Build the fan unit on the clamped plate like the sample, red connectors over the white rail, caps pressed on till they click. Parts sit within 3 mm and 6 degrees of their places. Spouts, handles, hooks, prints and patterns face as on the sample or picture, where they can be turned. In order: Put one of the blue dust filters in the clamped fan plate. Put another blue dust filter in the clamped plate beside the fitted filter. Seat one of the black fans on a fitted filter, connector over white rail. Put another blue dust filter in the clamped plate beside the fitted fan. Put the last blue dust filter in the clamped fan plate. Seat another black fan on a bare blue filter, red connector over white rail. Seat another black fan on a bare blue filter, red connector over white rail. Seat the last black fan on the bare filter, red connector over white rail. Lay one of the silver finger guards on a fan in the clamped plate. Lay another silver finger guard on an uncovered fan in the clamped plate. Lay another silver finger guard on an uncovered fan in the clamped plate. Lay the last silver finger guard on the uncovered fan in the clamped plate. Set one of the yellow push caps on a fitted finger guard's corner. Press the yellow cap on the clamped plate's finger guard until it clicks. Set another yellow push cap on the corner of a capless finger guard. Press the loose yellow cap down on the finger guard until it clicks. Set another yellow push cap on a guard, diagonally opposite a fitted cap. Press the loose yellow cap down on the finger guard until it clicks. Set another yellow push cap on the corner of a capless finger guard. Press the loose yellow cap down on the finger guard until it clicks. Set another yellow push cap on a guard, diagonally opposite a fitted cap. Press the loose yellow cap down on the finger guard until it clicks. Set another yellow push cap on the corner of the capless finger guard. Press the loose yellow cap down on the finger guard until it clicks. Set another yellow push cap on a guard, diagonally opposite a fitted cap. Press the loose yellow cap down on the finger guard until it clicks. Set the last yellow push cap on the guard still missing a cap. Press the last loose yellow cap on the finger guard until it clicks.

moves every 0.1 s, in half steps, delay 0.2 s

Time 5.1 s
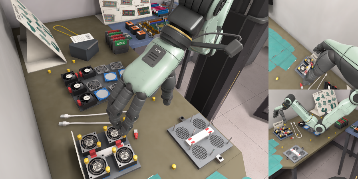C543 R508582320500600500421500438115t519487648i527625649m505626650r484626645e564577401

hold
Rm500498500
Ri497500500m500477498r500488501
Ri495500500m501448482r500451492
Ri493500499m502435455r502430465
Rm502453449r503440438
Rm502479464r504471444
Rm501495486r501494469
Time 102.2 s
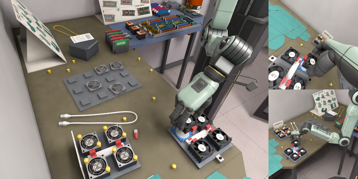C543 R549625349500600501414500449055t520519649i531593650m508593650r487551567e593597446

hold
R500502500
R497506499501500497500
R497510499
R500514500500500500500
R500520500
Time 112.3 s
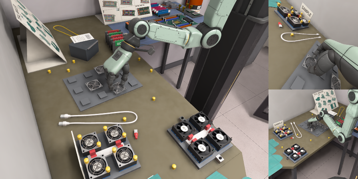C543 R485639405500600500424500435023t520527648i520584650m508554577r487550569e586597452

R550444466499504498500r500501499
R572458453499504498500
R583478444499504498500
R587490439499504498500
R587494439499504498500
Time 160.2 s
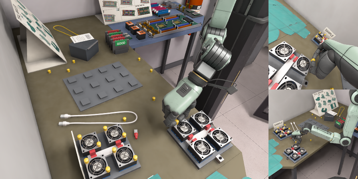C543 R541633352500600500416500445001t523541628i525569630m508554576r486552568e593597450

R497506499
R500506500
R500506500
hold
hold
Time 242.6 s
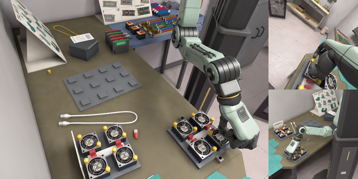C543 R587635338502600505555503416009t522536628i524576631m508553582r487550573e557595441

R501480502489500504500m500500503
R503480501490500503500m500500502
R505486497
R510494489
R511500487
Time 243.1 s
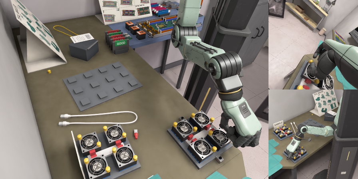C543 R588632338500600500554500416009t522537628i523576631m508552589r487548579e557595443

R507510491
R503518498
R500522500
R500524500
R500530500t500500502
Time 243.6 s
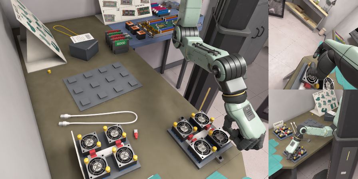C543 R590633335500600500555500416008t522537628i523576631m508552589r487548579e558595441

R502534499
hold
R502532496
Rt501498506
hold
R502526496t501498507
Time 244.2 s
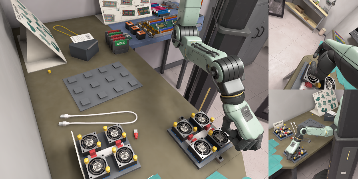C543 R589634336500600499555499416007t522538624i523576631m508552589r487548579e558595442

R502510496t500497508
R497488499501502502500
R475468513501514502500t500497507
R446454530501524502500t500497504
R421466544500528504500t500501498
R406486549500528504500t500502496
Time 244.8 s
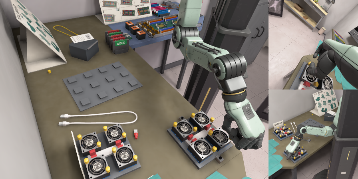C543 R587631336499600501551501414009t522536632i523576631m508552589r487548579e558595443

R401498549503528505500t500502496
R403502548503528505500
R403502548503528505500t500500499
R401500549503528505500
R402500551503528505500
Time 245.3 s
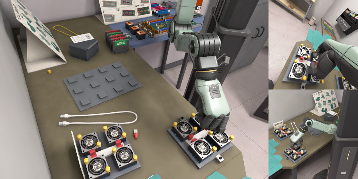C543 R562626349496600502526503404008t522537629i523576631m508552589r487548579e555597457

R402502551504528507500
R401504549502528508500
R400502547501528506500
R401502549503528505500
R399502550504528507500
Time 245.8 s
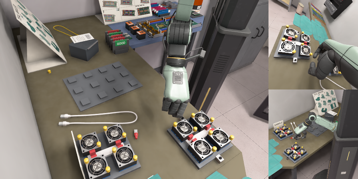C543 R535627363494600505500505400008t522537629i523576631m508552589r487548579e558597468

R399504550504528507500
R401504549503528505500
R401504549503528505500
R401504549502528508500
R401504549502528508500
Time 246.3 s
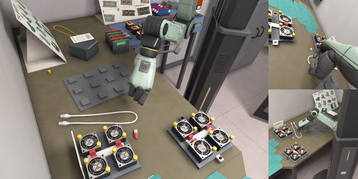C543 R508627377492599509473507404008t522537629i523576631m508552589r487548579e561596470

R401504549504528507500
R398504548504528507500
R398504548503528505500
R399504550503528505500
R401502549504528507500
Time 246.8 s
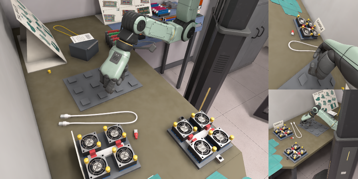C543 R481629391491599513449507415008t522537629i523576631m508552589r487548579e559597464

R401502549502528508500
R401504549501528506500
R398504548503530505500
R398502548504530507500
R399502550504528507500
